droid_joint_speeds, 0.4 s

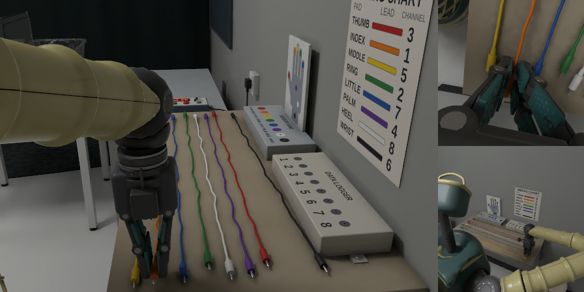R joints 112 40 65 126 96 71 -18, 577 -85 840, 3 1 -100, 98 18 3, 10. Torso joints 525. Base. Camera 718 -573 1219, -9 92 -38, 100 10 0

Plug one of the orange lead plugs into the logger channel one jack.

[0.19, 0.01, 0.04, 0.16, -0.28, -0.02, 0.78, 1.00, 0.000, 0.000, 0.000, 0.000]
